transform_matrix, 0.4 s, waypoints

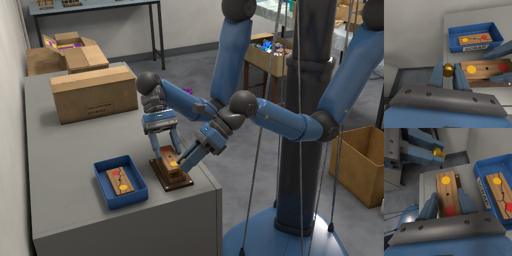R 498 -281 966, 50 52 -69, 72 -69 0, 49. L 567 -197 987, 61 -52 -60, -76 -60 -25, 27. Base. Camera 1356 215 1574, -79 -38 -47, -42 91 -4
right matrix: 0.478 0.721 0.502 0.498 0.499 -0.693 0.520 -0.281 0.723 0.002 -0.691 0.966; gripper: 0.049
left matrix: 0.229 -0.759 0.609 0.567 -0.607 -0.600 -0.520 -0.197 0.761 -0.250 -0.599 0.987; gripper: 0.027
base: 0.000 0.000 0.000

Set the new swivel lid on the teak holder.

right matrix: 0.478 0.720 0.503 0.498 0.499 -0.694 0.519 -0.282 0.723 0.003 -0.691 0.947; gripper: 0.039
left matrix: 0.229 -0.759 0.609 0.567 -0.607 -0.601 -0.521 -0.197 0.761 -0.251 -0.598 0.987; gripper: 0.015
